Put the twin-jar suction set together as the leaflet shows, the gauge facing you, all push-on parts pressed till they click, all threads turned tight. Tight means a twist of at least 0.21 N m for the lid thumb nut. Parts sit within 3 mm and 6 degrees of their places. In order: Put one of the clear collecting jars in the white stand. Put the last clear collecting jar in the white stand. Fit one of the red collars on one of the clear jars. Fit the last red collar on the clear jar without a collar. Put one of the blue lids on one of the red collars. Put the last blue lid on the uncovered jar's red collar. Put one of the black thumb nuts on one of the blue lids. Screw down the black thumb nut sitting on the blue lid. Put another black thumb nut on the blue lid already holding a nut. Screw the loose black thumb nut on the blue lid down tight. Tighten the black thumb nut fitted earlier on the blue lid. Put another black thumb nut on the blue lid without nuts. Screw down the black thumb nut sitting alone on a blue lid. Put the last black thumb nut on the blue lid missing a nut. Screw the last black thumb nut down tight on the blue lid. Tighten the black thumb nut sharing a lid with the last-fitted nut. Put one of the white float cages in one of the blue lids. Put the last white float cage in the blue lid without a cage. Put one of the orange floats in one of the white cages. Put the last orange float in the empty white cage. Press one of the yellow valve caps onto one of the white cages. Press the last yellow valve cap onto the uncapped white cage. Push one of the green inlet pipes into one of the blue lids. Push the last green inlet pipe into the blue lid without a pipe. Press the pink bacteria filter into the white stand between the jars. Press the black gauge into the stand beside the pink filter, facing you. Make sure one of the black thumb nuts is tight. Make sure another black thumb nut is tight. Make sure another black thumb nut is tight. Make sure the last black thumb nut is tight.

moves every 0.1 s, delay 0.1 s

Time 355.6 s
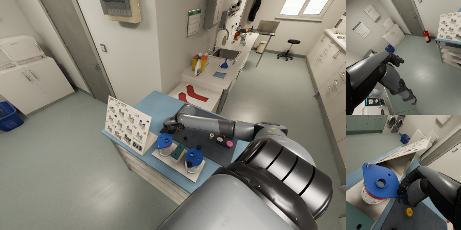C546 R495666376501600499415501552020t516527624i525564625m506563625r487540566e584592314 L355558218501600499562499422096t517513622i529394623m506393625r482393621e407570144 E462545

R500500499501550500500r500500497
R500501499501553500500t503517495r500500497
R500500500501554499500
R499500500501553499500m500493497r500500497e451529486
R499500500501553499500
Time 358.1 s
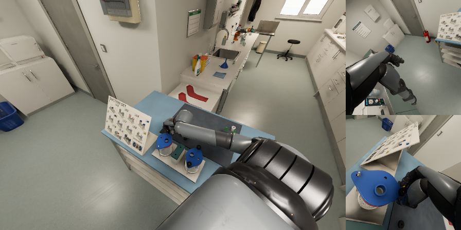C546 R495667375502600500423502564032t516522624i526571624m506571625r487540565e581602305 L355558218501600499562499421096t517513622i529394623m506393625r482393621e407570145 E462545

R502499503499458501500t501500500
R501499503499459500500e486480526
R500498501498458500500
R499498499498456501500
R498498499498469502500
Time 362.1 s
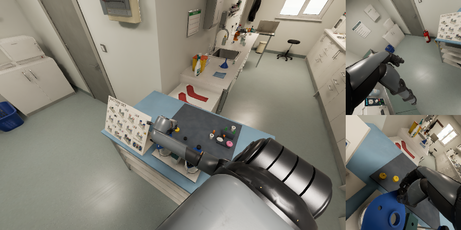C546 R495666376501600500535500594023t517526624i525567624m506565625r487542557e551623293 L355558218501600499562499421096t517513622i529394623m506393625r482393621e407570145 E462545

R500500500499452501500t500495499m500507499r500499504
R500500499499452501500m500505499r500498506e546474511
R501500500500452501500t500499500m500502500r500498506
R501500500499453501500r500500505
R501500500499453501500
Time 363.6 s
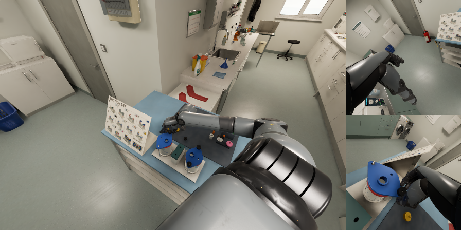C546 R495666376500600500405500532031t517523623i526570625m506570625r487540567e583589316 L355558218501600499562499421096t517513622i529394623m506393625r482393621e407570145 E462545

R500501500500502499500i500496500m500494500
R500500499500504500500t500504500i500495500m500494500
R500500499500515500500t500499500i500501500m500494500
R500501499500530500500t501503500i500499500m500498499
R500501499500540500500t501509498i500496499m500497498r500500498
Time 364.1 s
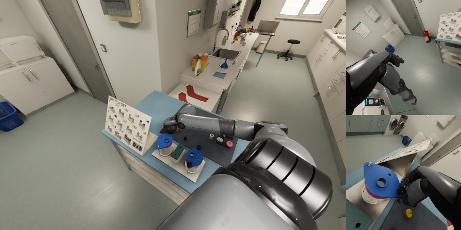C546 R495666376501600500412501547022t516526624i525567625m506563626r487540567e584591314 L355558218501600499562499421096t517513622i529394623m506393625r482393621e407570144 E462545

R500500499500545500500t502516496i499493498m500494497r500500497
R500500499501548500500m500493497
R500500500501549499500t502515496i499491498m500491497r500500497
R499499500501548499500r500500497
R499499501501548499500
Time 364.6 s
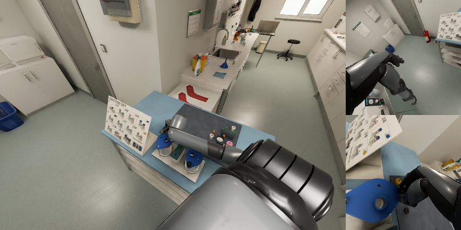C546 R495666376500600499478501598019t516529623i525566625m506563625r487540563e574613297 L355558218501600499562499421096t517513622i529394623m506393625r482393621e407570145 E462545

R500500501501548499500r500500497
R500499500501548499500e450514500
R500499500500548499500
R500499501500548499500t503515496r500501498
R500499500500539499500
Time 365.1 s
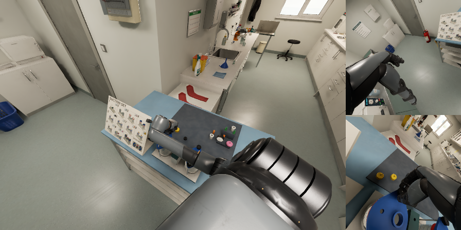C546 R495666376500600499563501578018t516529623i525565625m506562625r487541559e548623294 L355558218501600499562499422096t517513622i529394623m506393625r482393621e407570144 E462545

R500499499500520499500
Ri499493498m500493497r500501498
hold
hold
hold
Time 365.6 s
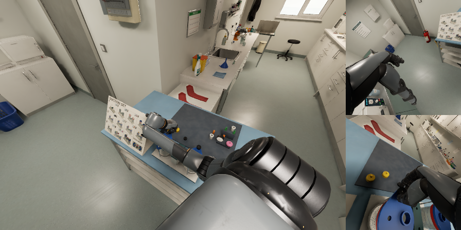C546 R495666376500600499581500559019t517528624i525565625m506562625r487542557e536622295 L355558218501600499562499421096t517513622i529394623m506393625r482393621e407570144 E462545

Rt502513496i500494498m500494497
Rt501505499i500498499m500498499
Rt500499500i500501500m500501500
Rt500498500i500501500m500501500
Rt500498500i500501500m500502500
Rt500498500i500502500m500502500
Rt500496500i500505500m500506500r500500501
Rt500491500i501509500m500512500r500499505
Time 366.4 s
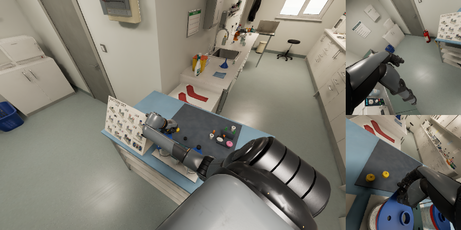C546 R495666376501600499581500559024t517526624i525567625m506565625r486542556e536622296 L355558218501600499562499421096t517513622i529394623m506393625r482393621e407570145 E462545

Rr500498507
Rt500495500r500498507
Rm500502500r500499505
Rr500500503
Rr500500502
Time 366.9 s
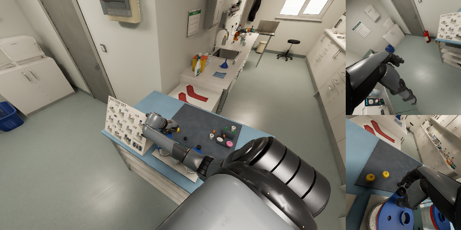C546 R495666376501600499581500559042t517518624i526576625m506577625r487540564e536622296 L355558218501600499562499421096t517513622i529394623m506393625r482393621e407570144 E462545

hold
Rr500500501
hold
R500497501
R501487501500497500500
R503477501500493500500
R514480505500486500500e527499501
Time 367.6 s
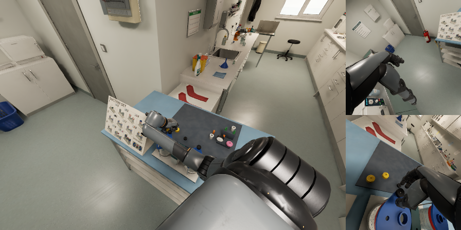C546 R495662376501600499579500561042t517517624i526576625m506576625r487540567e537622296 L355558218501600499562499421096t517513622i529394623m506393625r482393621e407570144 E462545

R527490509500478500500
R534504512500473500500
R534517513500472500500
R532525512500472501500
R529529511500473501500
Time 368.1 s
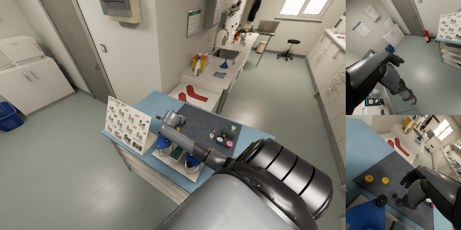C546 R510663381501600500545500589042t517517624i526576625m506576625r487540567e557621294 L355558218501600499562499421096t517513622i529394623m506393625r482393621e407570145 E462545

R527532510501472501500
R524534509501472501500e534484498
R521536508500473500500e527484503
R517535506500475501500e518487506
R511530504500481501500e510491506
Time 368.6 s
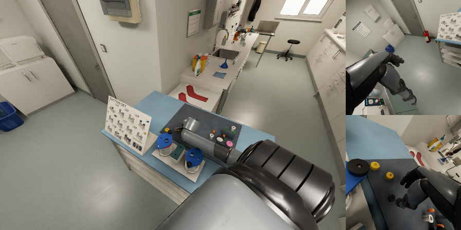C546 R523681386501600500494500600042t517517624i526576625m506576625r487540567e576614292 L355558218501600499562499421096t517513622i529394623m506393625r482393621e407570145 E462545

R505523502500488501500e504495505
R501514500501494501500
R500504500501498500500
hold
R500500500
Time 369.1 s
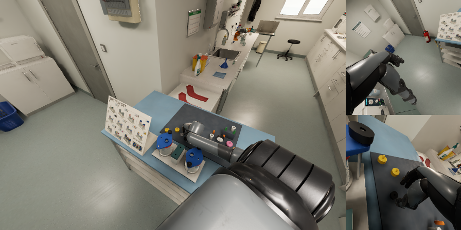C546 R525689387500600500478500598042t517517624i526576625m506576625r487540567e579611294 L355558218501600499562499421096t517513622i529394623m506393625r482393621e407570144 E462545

R500502500
R499510500
R497520499499500501500
R498524499
R499523499
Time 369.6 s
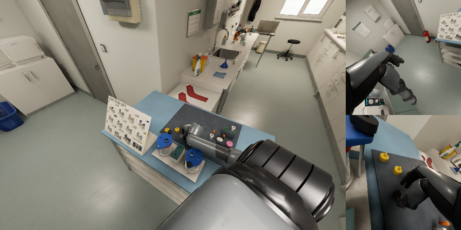C546 R524695387500600500478500598042t517517624i526576625m506576625r487540567e576613294 L355558218501600499562499421096t517513622i529394623m506393625r482393621e407570144 E462545

R500518500
R500514499
R500508499
R500504499
R500504499
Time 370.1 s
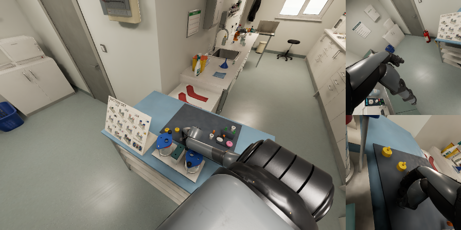C546 R524702387499600500478500598042t516517624i526576625m506576625r487540567e571616294 L355558218501600499562499421096t517513622i529394623m506393625r482393621e407570145 E462545

hold
Rt501502500i500498500m500497500
R500502499t500505500i500495500m500495500
R500500499
Ri499495500m500494500
Rt500505500i499495500m500495500
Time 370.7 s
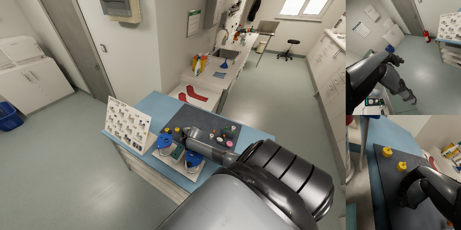C546 R524702387500600500478500598036t516520624i526572625m506573625r487540567e572615294 L355558218501600499562499421096t517513622i529394623m506393625r482393621e407570145 E462545

Ri499494500m500495500
Rt501505500i499494500m500494500
Rt501505500i499494500m500495500
Rt500505500i499494500m500494500
Rt500505500i499494500m500494500
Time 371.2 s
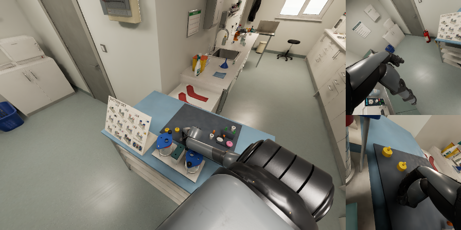C546 R524702387500600500478500598024t517524624i525565625m506565625r487540567e572615294 L355558218501600499562499421096t517513622i529394623m506393625r482393621e407570145 E462545

Rt500503499i500497499m500498499
Rt501510498i500495498m500497498r500500498
Rt502516495i499493497m500495496r500500497
R500500500t502518495m500493497
R500498501t502516496r500500497
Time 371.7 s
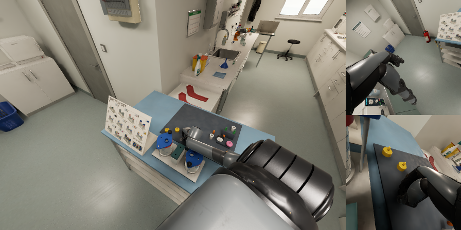C546 R524702386500600499478500598019t517527624i525562625m506563624r487540564e572615294 L355558218501600499562499421096t517513622i529394623m506393625r482393621e407570145 E462545

R500486501501497500500t501511497m500494498r500500497
R500473500500493500500
R498461498500486500500r500500497
R494454496500478501500t501513497m500493498e539458521
R490451491500473500500t502515497i499492498r500500497e538448526
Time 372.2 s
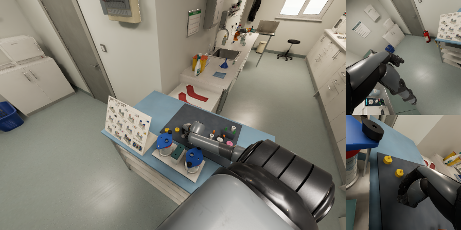C546 R523689386499600501463499593019t516527623i525562625m506563624r487540560e580610296 L355558218501600499562499421096t517513622i529394623m506393625r482393621e407570144 E462545

R485452487499472500500t502517496m500492497r500501498
R479456483499472500500r500501498
R474460480499472500500i499491497
R470465476499472500500r500501499
R468469474499473500500
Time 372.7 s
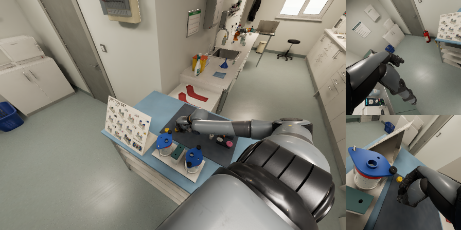C546 R512665377500600500422500562019t516527624i525562625m506563625r487541557e594582309 L355558218501600499562499421096t517513622i529394623m506393625r482393621e407570144 E462545

R466474472499473500500
R463478470499472500500
R461484469500472500500
R460489469500472500500
R460495468499473501500
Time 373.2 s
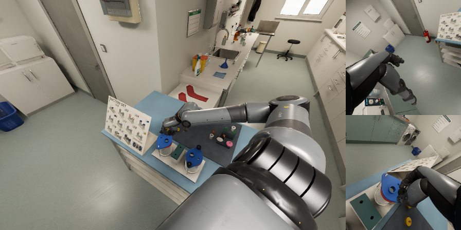C546 R493654361500600501401500515019t516527624i525562625m506563625r487542557e589568320 L355558218500600499562499421096t517513622i529394623m506393625r482393621e407570144 E462545

R463500470499475501500
R472507478500480500500
R484513487500487500500
R493510494499493500500t502514496i499493498m500493497r500501499
Rt502512497i500494498m500494497
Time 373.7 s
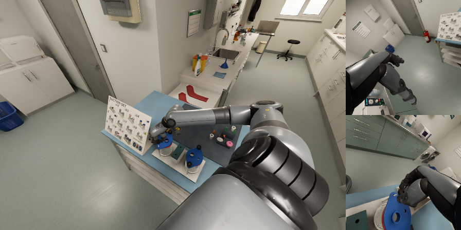C546 R478657349500600500402500479019t516527624i525562625m506563625r487542557e579578325 L355559218501600499562499421096t517513622i529394623m506393625r482393621e407570144 E462545

hold
R501500500m500494498
hold
Re502512493
Re502526486
